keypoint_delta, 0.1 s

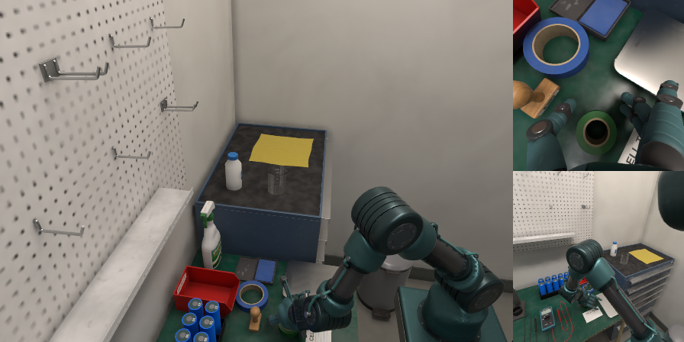R 90 1004 703, -18 81 56, 93 -5 37, 71, tips 0 -45 145, 35 95 135, 12 44 146, -12 44 146, -35 95 135. Camera 1779, 0 55 84, 100 0 0

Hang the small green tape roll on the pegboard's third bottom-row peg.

R508500485491500492496500503t500499500i500504496m500500500r500500500l500504496
